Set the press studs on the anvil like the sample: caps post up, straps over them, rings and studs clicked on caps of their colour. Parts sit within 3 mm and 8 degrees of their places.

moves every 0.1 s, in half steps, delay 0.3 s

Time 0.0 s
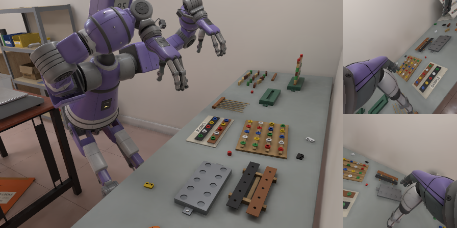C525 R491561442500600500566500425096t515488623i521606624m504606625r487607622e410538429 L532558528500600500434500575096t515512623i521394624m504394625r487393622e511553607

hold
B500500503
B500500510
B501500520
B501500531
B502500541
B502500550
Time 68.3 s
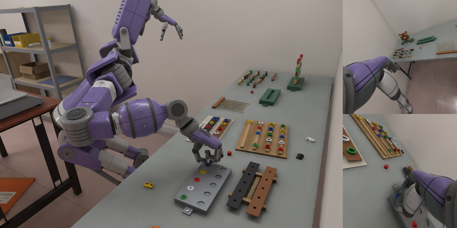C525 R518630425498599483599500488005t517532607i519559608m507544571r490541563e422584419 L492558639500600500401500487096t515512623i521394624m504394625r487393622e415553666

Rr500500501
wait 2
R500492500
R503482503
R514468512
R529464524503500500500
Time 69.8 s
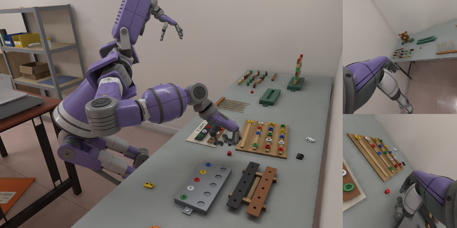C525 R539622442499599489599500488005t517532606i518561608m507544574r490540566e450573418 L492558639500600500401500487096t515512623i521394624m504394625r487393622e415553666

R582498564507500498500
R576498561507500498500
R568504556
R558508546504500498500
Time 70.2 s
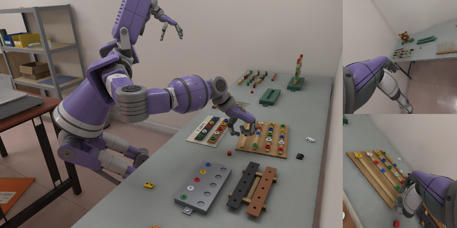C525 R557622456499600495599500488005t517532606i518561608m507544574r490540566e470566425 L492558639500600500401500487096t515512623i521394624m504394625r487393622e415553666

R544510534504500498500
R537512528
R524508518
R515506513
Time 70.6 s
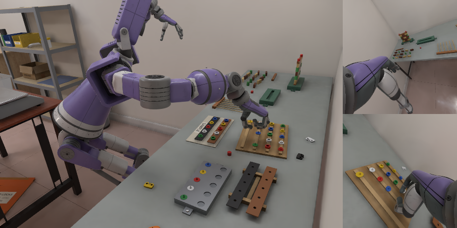C525 R570623467499600499599501488005t517532606i518561608m507544574r490540566e482564433 L492558639500600500401500487096t515512623i521394624m504394625r487393622e415553666

R506504505
hold
R500500500
hold
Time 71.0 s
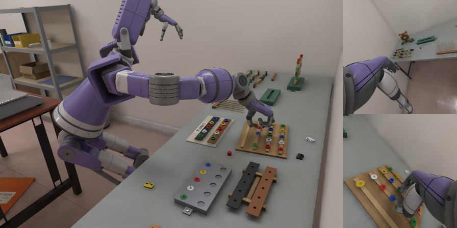C525 R575625471500600500599500488005t517532606i518561608m507544574r490540566e486565436 L492558639500600500401500487096t515512623i521394624m504394625r487393622e415553666

hold
R500506503
R501514506
R499520507e505500504
R501520506e506500505
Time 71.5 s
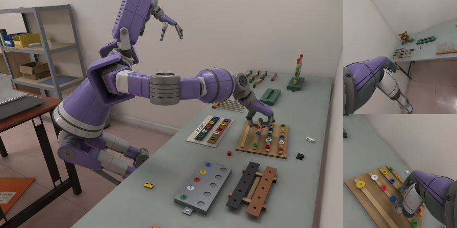C525 R575625471500600500599500488005t517532606i518561608m507544574r490540566e486565436 L492558639500600500401500487096t515512623i521394624m504394625r487393622e415553666

R500518503e503502503
R500516500
R500508500
R500506500
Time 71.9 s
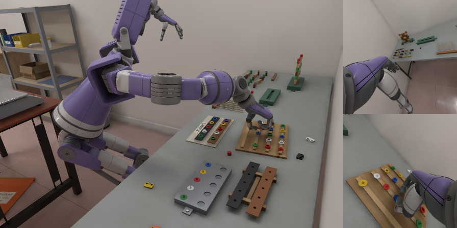C525 R575629472500600500599500488005t517532606i518561608m507544574r490540566e487565437 L492558639500600500401500487096t515512623i521394624m504394625r487393622e415553667

hold
hold
Rt500503500i500497500
Rt500505500i500495500
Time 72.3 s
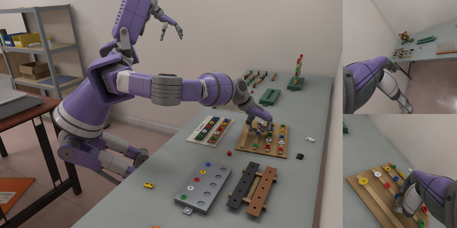C525 R575630472500600500599500488005t517532606i518561608m507544574r490540566e487566437 L492558639500600500401500487096t515512623i521394624m504394625r487393622e415553666

hold
Ri500495500
Ri500495500
Rt500501500i501495500
Rt500502500
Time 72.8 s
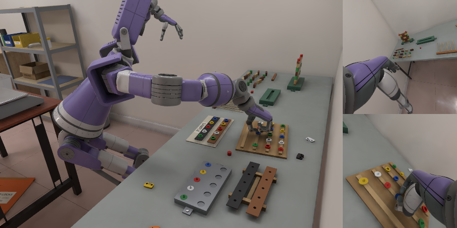C525 R575631472500600500599500488000t517537606i518557608m507544574r490540566e487566437 L492558639500600500401500487096t515512623i521394624m504394625r487393622e415553666

Rt500503500i500498499
Rt500501500
Rt500501498i500497498m500500499r500500499
Rt501501498m500500497r500500497
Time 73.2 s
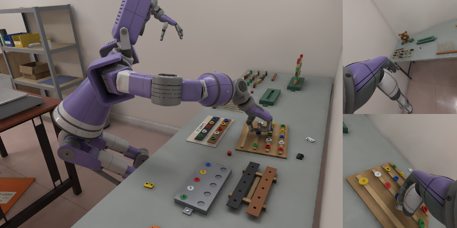C525 R575630472500600500599500488000t517538607i519552608m507544574r490540566e487566437 L492558639500600500401500487096t515512623i521394624m504394625r487393622e415553666

hold
Rt501502499m500500497r500500497
R500498500m500500497r500501498
R500490500r500501498
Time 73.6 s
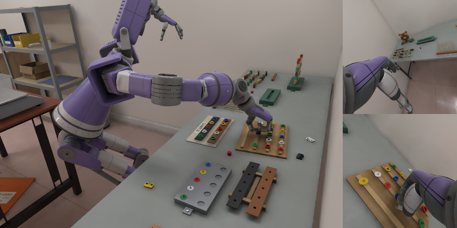C525 R575630472500600500599500488000t517538606i519551608m507544572r490540564e487566437 L492558639500600500401500487096t515512623i521394624m504394625r487393622e415553666

R498480499
R489468488
R476462472
R459468450494500501500
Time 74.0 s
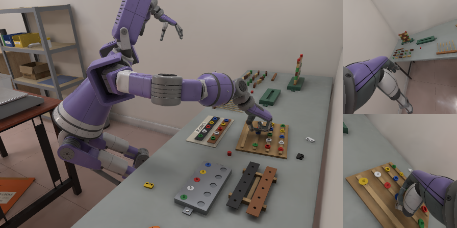C525 R575629472500600500599500488000t518538606i519551608m507544569r490541561e487565436 L492558639500600500401500487096t515512623i521394624m504394625r487393622e415553666

R444482433492500501500
R435492419487500503500
R430496415485500503500
R430498415482500503500
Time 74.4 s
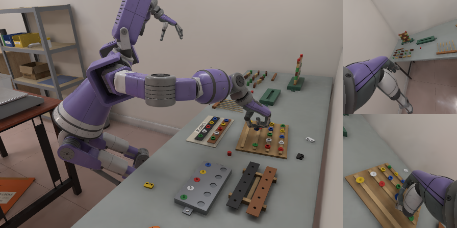C525 R569623465500600497599500488000t518538606i519551608m507544569r490541561e478565430 L492558639500600500401500487096t515512623i521394624m504394625r487393622e415553666

R431500417482500503500
R430500415482500503500
R428500414482500503500
R433500421485500503500
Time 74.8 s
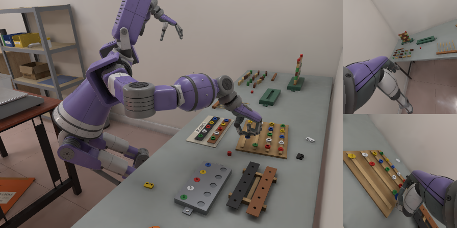C525 R555622448499599487599500488000t518538606i519551608m507544569r490541561e462569422 L492558639500600500401500487096t515512623i521394624m504394625r487393622e415553666

R438502425486500504500
R447506435489500501500
R454508443490500502500
R463510454
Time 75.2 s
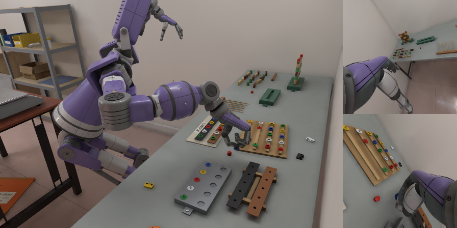C525 R542622432498597476599500488000t518538606i519551608m507544569r490541561e449574418 L492558639500600500401500487096t515512623i521394624m504394625r487393622e415553666

R473510464
R479510475497502500500e477516502
R487508484e486512501
R495504493500500500500
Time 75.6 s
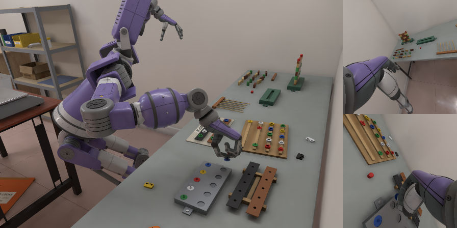C525 R532623419496595470599500488000t518538606i519551608m507544569r490541561e436578417 L492558639500600500401500487096t515512623i521394624m504394625r487393622e415553666

hold
hold
hold
hold
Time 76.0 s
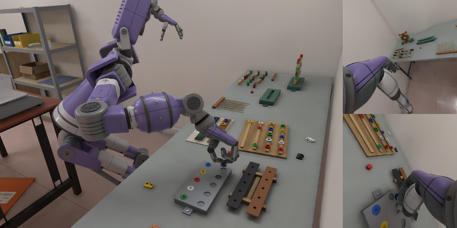C525 R529625416496595469599500488000t518538606i519551608m507544569r490541561e434579417 L492558639500600500401500487096t515512623i521394624m504394625r487393622e415553667

R500506500
R500512503
R502518504
R501520506
R502516504
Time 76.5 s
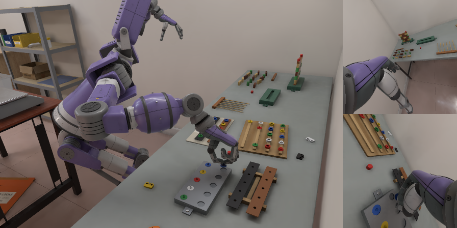C525 R529626416496595469599500488000t518538606i519551608m507544569r490541561e434579417 L492558639500600500401500487096t515512623i521394624m504394625r487393622e415553667

R500510503
R502506504
R501504506
R501504506506500499500
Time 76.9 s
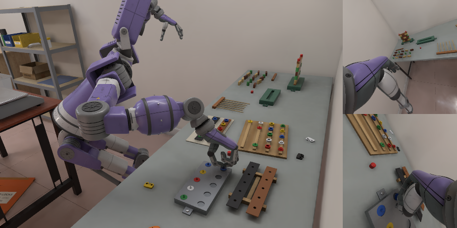C525 R530629417496595469599500488000t518538606i519551608m507544569r490541561e434579417 L492558639500600500401500487096t515512623i521394624m504394625r487393622e415553667

R500502503513500497500
R498502499518500497500
R498502496521500497500t499502499i500499500
R500502497514500499500t500501500
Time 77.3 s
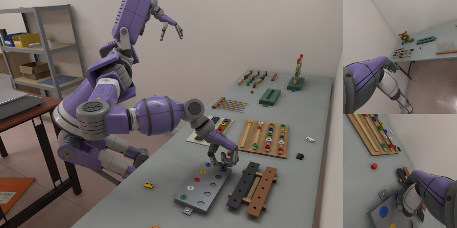C525 R530630418496596472599500488000t518538606i519551608m507544569r490541561e434579417 L492558639500600500401500487096t515512623i521394624m504394625r487393622e415553667

R501500498506500499500t500499500i500501500
R502500501t501498500
Rt501497500i500502500
Rt500493501i499509500m500500502r500500502
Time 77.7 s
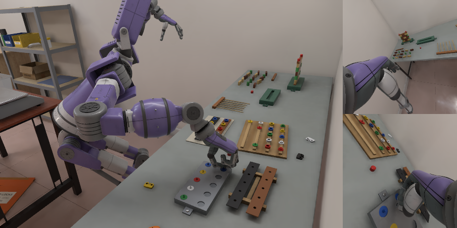C525 R530630418498598483599500488000t517538606i519552608m507544569r490541561e433579418 L492558639500600500401500487096t515512623i521394624m504394625r487393622e415553667

Rt500495500i499509500m500499503r500499504
Rt500498500m500499504
Rm499500504
Rr500500501
